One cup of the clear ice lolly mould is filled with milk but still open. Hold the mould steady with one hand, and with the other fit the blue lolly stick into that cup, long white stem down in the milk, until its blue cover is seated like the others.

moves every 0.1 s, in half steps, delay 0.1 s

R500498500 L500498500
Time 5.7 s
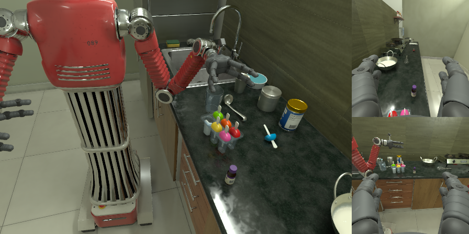C541 R399604356598514516517493402126t518426647i518574647m482574647r482426647e321644410 L551598406533507406406498466126t518574647i518426647m482426647r482574647e494662486

Re487494499
Re468486500
Re454478500
R499496503e448474498 L499496503
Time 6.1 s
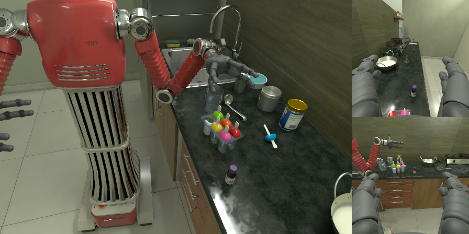C541 R399604356598514516517493402126t518426647i518574647m482574647r482426647e315641409 L551598405533507406406498466126t518574647i518426647m482426647r482574647e494662485

Re451472499
R501498502t500503500i500498500m500498500r500502500e461476500 L501498502t500497500i500503500m500503500r500497500
R507500503503500501500t500506500i500494500m500494500r500506500e480486499 L505502504503500501500t500494500i500506500m500506500r500494500
R516502506508502502500t500509500i500491500m500491500r500509500 L512508507508500502500t500491500i500509500m500509500r500491500
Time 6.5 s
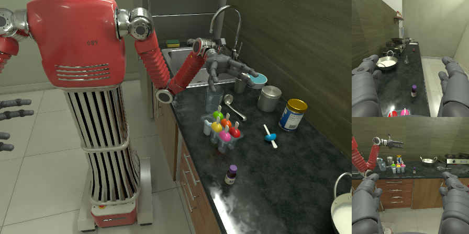C541 R399604356598514516517494402126t518429647i518571647m482571647r482429647e308637409 L551598406533508406406498466126t518571647i518429647m482429647r482571647e494662486

R531502510513502501500t500510500i500490500m500490500r500510500 L521512510514500503500t500490500i500510500m500510500r500490500
R543506514518504502500t500509500i500490500m500490500r500510500 L528518513518500505500t500491500i500511500m500511500r500489500
R557508517524504503500t500507500i500489500m500489500r500511500 L537524516523500506500t500493500i500511500m500511500r500489500
R567510520528506505500t500505500i500489500m500489500r500511500 L544530519529500507500t500494500i500511500m500511500r500489500
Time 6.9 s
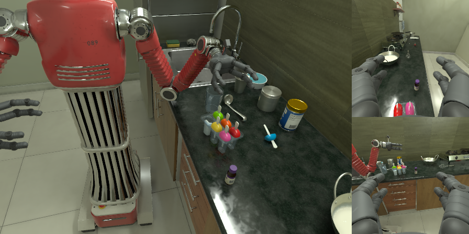C541 R408606359598514515515506401101t518441647i518558647m482558647r482442647e310638408 L556602408533520408406500466101t518559647i518442647m482442647r482558647e501659490

R578512523532506505500t500505500i500489500m500489500r500511500 L553534522533502507500t500495500i500511500m500511500r500489500
R584514525535508505500t500506500i500489500m500489500r500511500 L556538523536502507500t500494500i500511500m500511500r500489500
R584514525535508505500t500507500i500489500m500489500r500511500 L556538523536500507500t500493500i500504500m500504500r500496500e560458525
R583514526536508507500t500508500i500489500m500489500r500511500 L556538523537500509500t500492500i500504500m500504500r500496500e557458520
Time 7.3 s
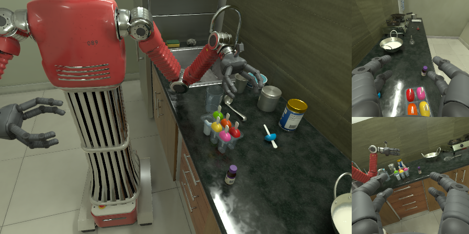C541 R424609363598514514509530405080t518448647i518545647m482545647r482455647e317640407 L567611412530543415405503468081t518551647i518454647m482454647r482546647e514651496

R584514525538508506500t500509500i500489500m500489500r500511500 L556538523537500509500t500491500i500504500m500504500r500496500
R584512525537508504500t500509500i500488500m500488500r500511500 L556540523539500508500t500497500i500510499m500510499r500490499
R584512525535508505500t500509500i500488500m500488500r500512500 L556540523538500506500t500503500i500500499m500500499r500499500
R583512524535508505500t500509500i500488500m500488500r500512500 L555538521536500507500t500501500i500499500m500499500r500501500
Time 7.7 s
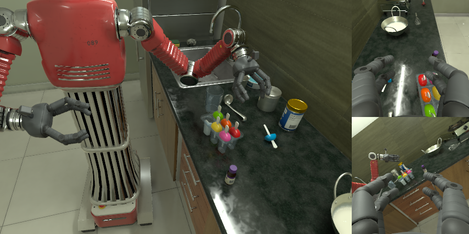C541 R441612368598515513503553415056t518459647i518531647m482531647r482468647e327642405 L579620417527565429405506469069t518546647i518460646m482460646r482540646e525641500

R584514525536508507500t500509500i500489500m500489500r500512500 L555538521537500509500t500496499i500497500m500497500r500503500
R584516525538506506500t500510500i500494500m500494500r500506500 L558540522537500509500t500488499i500516498m500516498r500484498
R583514524535506505500t500511499i500496499m500496499r500504499 L555540521536500507500t500499500i500501500m500501500r500499500e544450497
R583514524535508505500t500511499 L555538521536500507500t500501500i500497500m500497500r500503500e540450492
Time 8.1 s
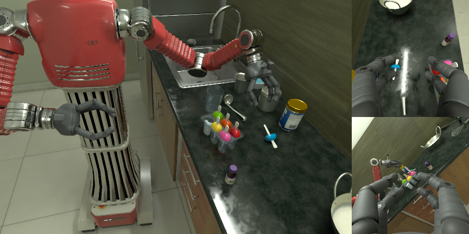C541 R459615373598515512497573432034t518472647i518522647m482522647r482478647e339643403 L590629422523583449404508472057t518539646i518466646m482466646r482534646e535630501

R582512525535508505500t500506498i500490497m500490497r500510497 L555540521536502507500t500501500i500493501m500493501r500507501e541446489
R584512525535508505500t500500501i500499500m500499500r500501500 L557540520536502507500t500501500i500496500m500496500r500504500e538444489
R584514525536508507500t500501501 L551542519533500507500t500500501
R584512525538508506500t500505499i500495498m500495498r500505498 L546544515531500506500t500501500i500499500m500499500
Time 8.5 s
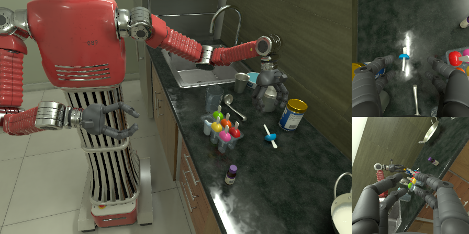C541 R476619377598516511491588453026t518477647i518518646m482518646r482482646e353644404 L601638426517594471404510475068t518542647i518458646m482458646r482541647e543619499

R583514524537508504500t500516494i500480492m500480492r500520492 L538552513525500505500
R582514525535508505500t500501500i500502501m500502501r500498501 L529554512518500502500
R583514526535508505500 L518560509513500501500
R582512525535508505500t500493503e583500534 L512564507507500500500
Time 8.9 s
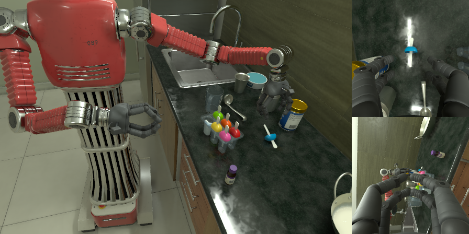C541 R493622382598517510486596477016t518482646i518514645m482514645r482486645e368644408 L608650429515598485403511477068t518542646i518458646m482458646r482542647e546614496

R579512524533506507500e570492523 L505564504503500501500
R569510521529506507500e549480501 L501558502
R554508517522506504500e528474484 L499546498
R539506512518504502500i500501500m500501500r500499500e518478483 L499534498
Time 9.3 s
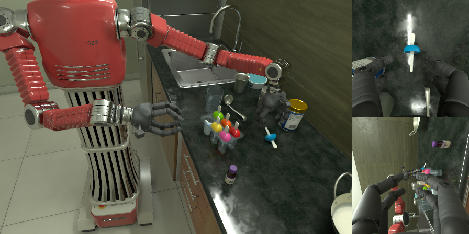C541 R508625386598519510481598498023t518480646i518519647m482519647r482481647e379641409 L608662429514598486403511477068t518542646i518458646m482458646r482542647e544617496

R527502508513502501500e511484488 L498522501
R516500506507502500500e506488491 L499514503
hold
R500498500
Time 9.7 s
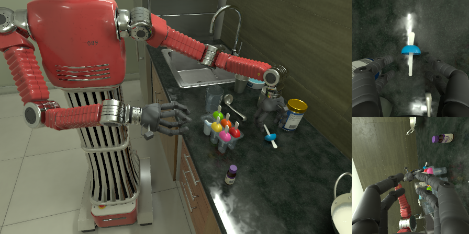C541 R512625387598518509481598505024t518480646i518520647m482520647r482480647e380638407 L608666429514598486403511477068t518542646i518458646m482458646r482542647e544618496

hold
hold
hold
hold
